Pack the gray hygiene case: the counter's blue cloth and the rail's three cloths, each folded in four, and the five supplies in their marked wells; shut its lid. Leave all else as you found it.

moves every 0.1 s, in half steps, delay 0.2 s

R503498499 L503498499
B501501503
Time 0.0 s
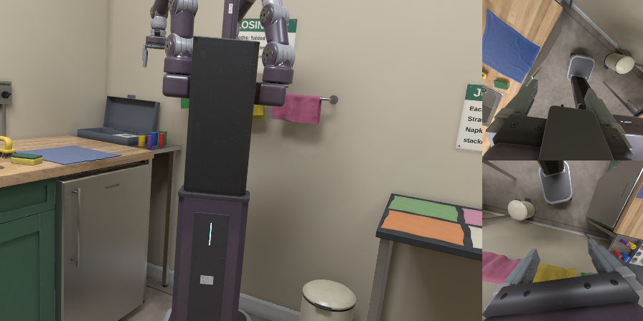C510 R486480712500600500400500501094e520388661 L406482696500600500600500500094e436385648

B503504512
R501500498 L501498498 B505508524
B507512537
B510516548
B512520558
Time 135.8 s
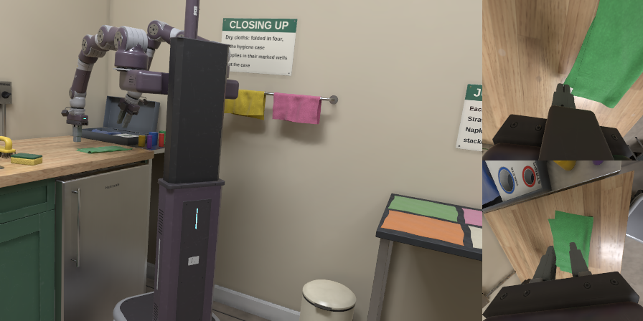C510 R355556744464592517583540462028e402439721 L308578720500600500591500458001e339465690

Re502502501 Le500504500
R503496499e504504500 L503496499e500504500
Re508504497 Le500502500
Re508504497 Le499502502
Re509506496 Le500504500
Re512508495 Le503506499
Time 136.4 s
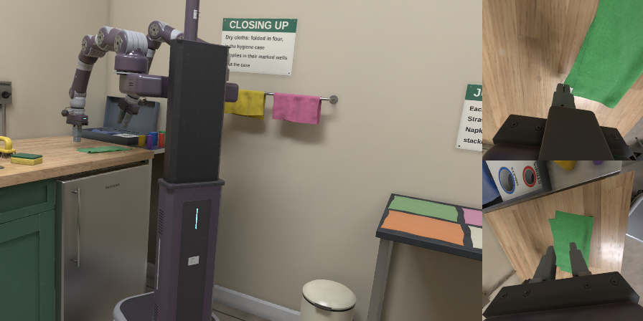C510 R355556744464592517583540462028e403440721 L308578720500600500591500458001e339465690

Re513510496 Le503508499
Re513510496 Le503506499
R503498499e512510495 Le503508499
Re512510495 L503498499
Re509510496
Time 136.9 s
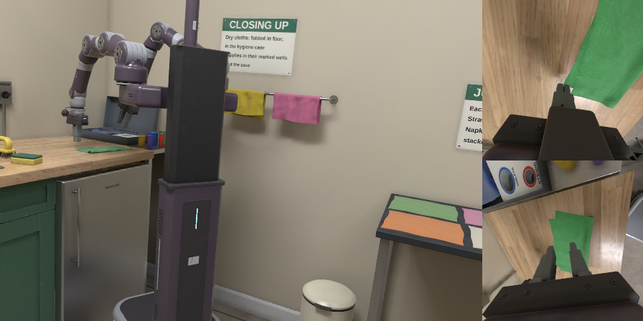C510 R355556744464592517583540462028e407442719 L308578720500600500591500458001e339466689

R504500497e504508500 L503500499e500508500
Re509512496 L503502499e503512499
Re509510496 Le503510499
Re505504498
R503500499e504508497 Le499506502
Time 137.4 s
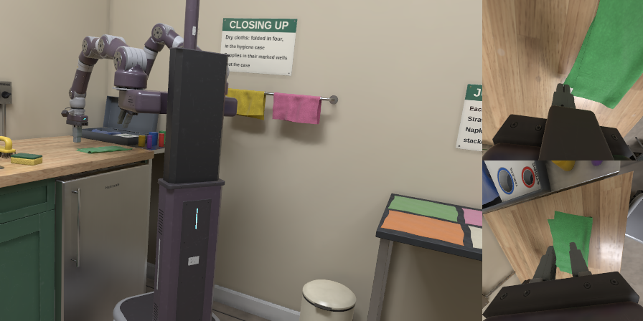C510 R355556744464592517583540462028e408442719 L307578720500600500591500458001e340467689

hold
hold
R493498505502500501497
R485504512502500501496
R474510520499500502496
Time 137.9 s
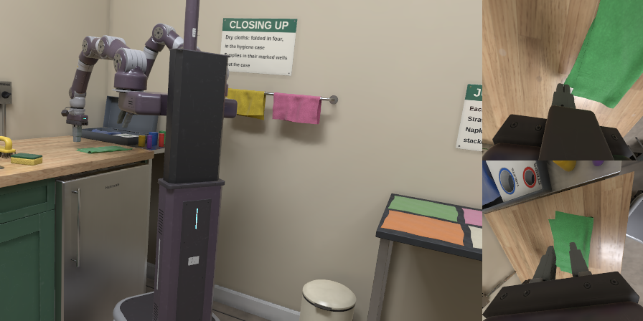C510 R355556745464592517583540462025e408443719 L307578720500600500591500458001e340467689

R466514525499500502500
R465516529499500502495
R466518530500498504500
R469520529501498503495
R472522528501500503500
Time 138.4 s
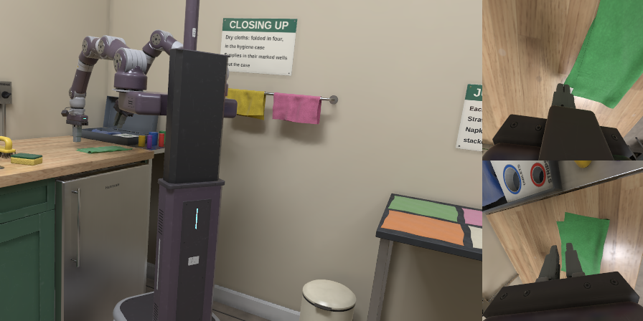C510 R346561752463591517583541462016e405452722 L307578720500600500591500458001e340467689

R475526526
R478528525501500503497
R480532526
R483534525502500501497
R484538523
